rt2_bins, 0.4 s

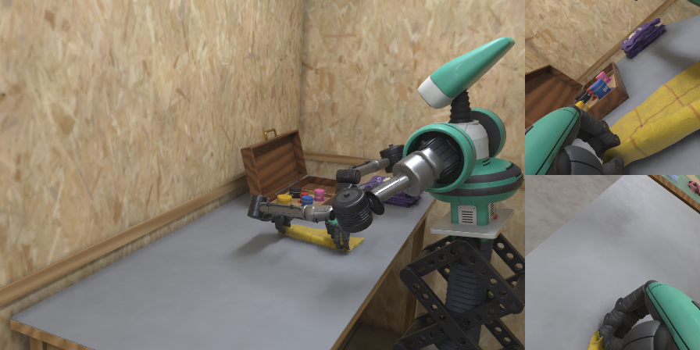R 306 229 21, -10 -10 -99, -10 99 -9, 0, tips 15 45 122, 23 53 124, 4 55 124, -10 43 56, -22 42 51. L 528 250 23, 8 -41 -91, -12 90 -41, 0, tips 18 -46 121, 24 -59 125, 6 -54 123, -10 -43 56, -22 -42 51. Base. Camera -377 1721 690, 54 -80 -26, -82 -57 2

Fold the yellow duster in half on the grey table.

0 128 128 128 128 128 128 209 125 96 141 130 145 134 129 145 135 128 127 134 128 127 133 128 128 128 128 128 128 209 124 158 139 130 112 133 129 112 134 128 129 134 128 129 132 128 128 128
